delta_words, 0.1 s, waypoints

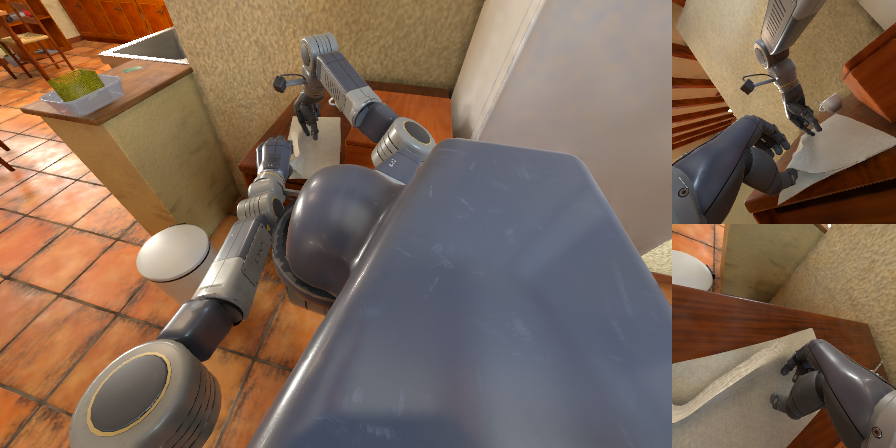R -77 405 702, 17 98 -13, -56 21 80, 17, tips 15 24 124, 15 70 126, 6 43 74, -10 40 66, -21 39 59. L -124 390 547, 0 65 76, 0 76 -65, 30, tips 15 -24 124, 21 -69 126, 4 -69 125, -12 -70 121, -27 -72 109. Camera 426, 0 76 64, 100 0 0

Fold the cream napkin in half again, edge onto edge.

R down 3 tipaway 0 open 1t500499500i500503500m500500499l500500500 L left 5 down 1 tipaway 1 open 1t500500500i500500499m500499500l500500500
